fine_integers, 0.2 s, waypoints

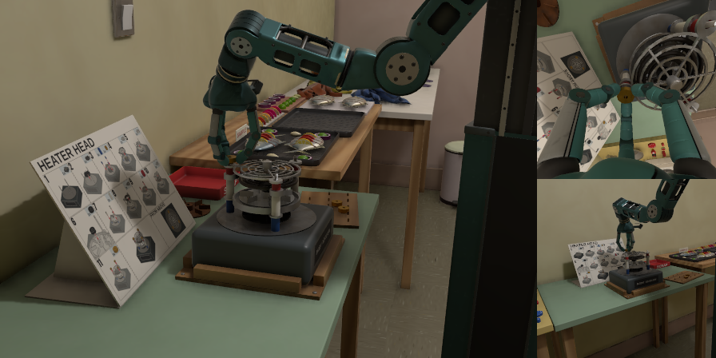R 238 -474 206, 0 0 -100, 49 87 0, 21, tips 0 -19 152, 15 8 152, -17 10 152. Base. Camera 1165 191 517, -81 -51 -30, -53 85 1
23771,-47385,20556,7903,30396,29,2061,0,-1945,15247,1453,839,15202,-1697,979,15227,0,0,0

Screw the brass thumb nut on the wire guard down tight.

23864,-47366,20600,14631,27790,35,561,0,-862,14831,419,177,14600,-468,221,14598,-11,0,1
